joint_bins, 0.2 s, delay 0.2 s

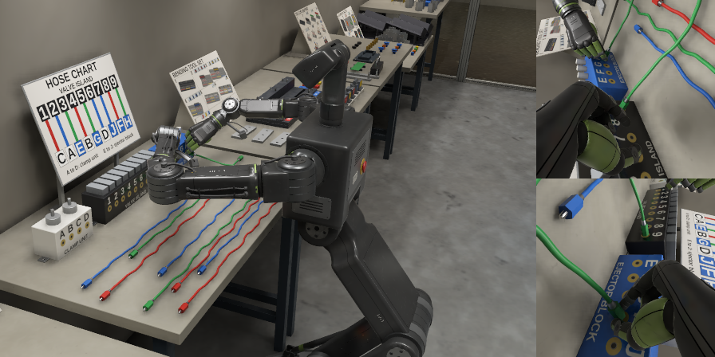R joints 69 58 -75 69 125 -46 -113, 627 -337 900, 65 1 -76, 2 100 4, 5, tips 15 31 124, 16 58 125, 7 45 63, -10 43 56, -22 41 51. L joints 84 24 -87 89 76 -45 -31, 566 -35 949, 50 0 -86, 0 100 0, 14, tips 15 -26 124, 15 -67 125, 7 -44 74, -10 -40 66, -21 -39 59. Torso joints 392. Base. Camera -367 1544 1804, 31 -85 -43, -93 -36 5

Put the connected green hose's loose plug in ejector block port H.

130 131 126 130 127 117 134 34 128 128 128 128 128 128 128 128 131 128 127 131 129 126 131 128 128 128 128 128 128 128 37 128 128 128 128 128 128 128 128 128 128 128 128 128 128 128 128 128 128 128
